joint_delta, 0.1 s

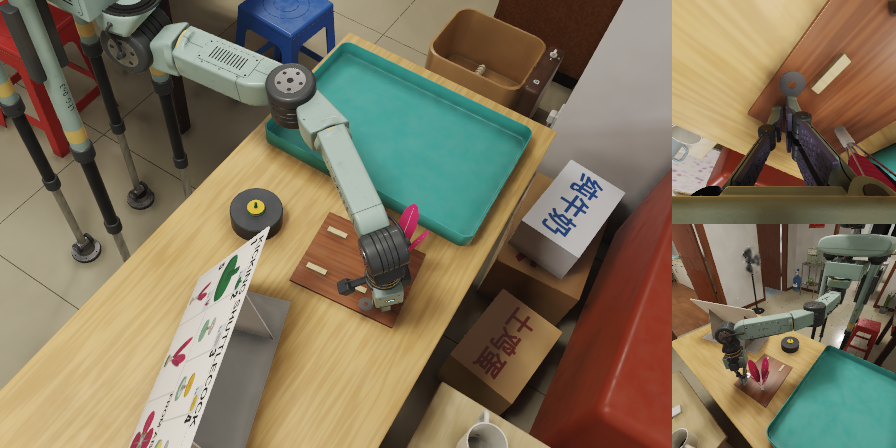R joints -10 94 97 48 92 90 99, 913 -116 28, 8 17 -98, -70 71 7, 3. Torso joints 617. Base. Camera 1041 -661 1115, -24 50 -84, 84 53 8

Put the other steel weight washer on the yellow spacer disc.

R495500500519500500485503
